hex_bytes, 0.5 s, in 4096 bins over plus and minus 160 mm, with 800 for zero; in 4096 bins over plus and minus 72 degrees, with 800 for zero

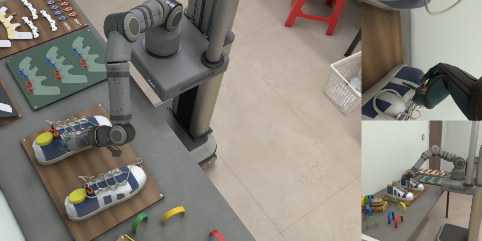R -253 1192 689, -52 65 56, -80 -14 -58, 6, tips 15 27 91, 15 53 92, 5 37 62. Base. Camera 2103, 8 83 55, 100 -9 0

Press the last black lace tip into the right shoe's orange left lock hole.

7EC7F588C7FF7D87C1FFF80183180180F7B6803800800800800800800
